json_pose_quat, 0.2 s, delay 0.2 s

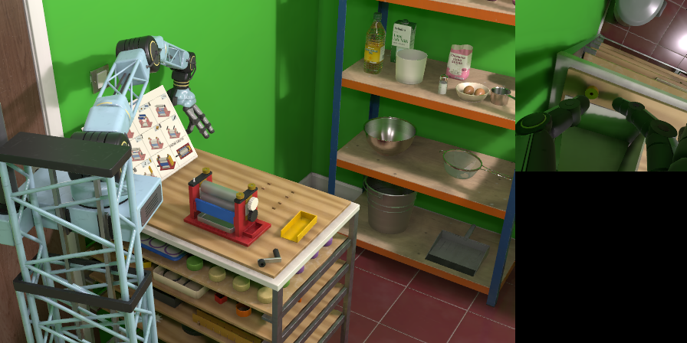R 930 138 73, -14 7 -99, -1 -100 -6, 32, tips 0 -29 176, 30 125 157, 0 27 179, -30 125 157. Base. Camera -1364 -823 1347, 83 23 -51, 27 -96 0
{"arm": {"position": [0.930, 0.138, 0.073], "rotation": [0.033, -0.997, 0.004, 0.071], "gripper": 0.032, "thumb": [0.000, -0.029, 0.176], "index": [0.030, 0.125, 0.157], "middle": [0.000, 0.027, 0.179], "ring": [-0.030, 0.125, 0.157]}, "base": [0.000, 0.000, 0.000]}

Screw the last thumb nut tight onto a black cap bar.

{"arm": {"position": [0.931, 0.149, 0.073], "rotation": [0.034, -0.997, 0.003, 0.070], "gripper": 0.033, "index": [0.030, 0.126, 0.156], "ring": [-0.030, 0.126, 0.156]}}
